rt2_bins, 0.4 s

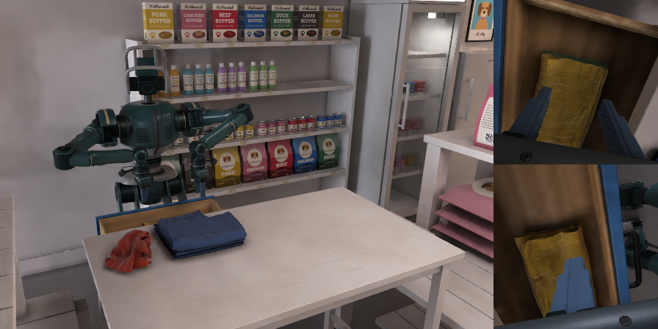R 349 -130 940, 2 1 -100, -100 0 -2, 0. L 408 112 950, 6 1 -100, 100 -1 6, 55. Base. Camera 2145 -553 1723, -84 44 -33, 46 89 1

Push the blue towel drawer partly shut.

0 94 126 118 128 133 128 255 128 128 128 128 128 128 127 128 128 128
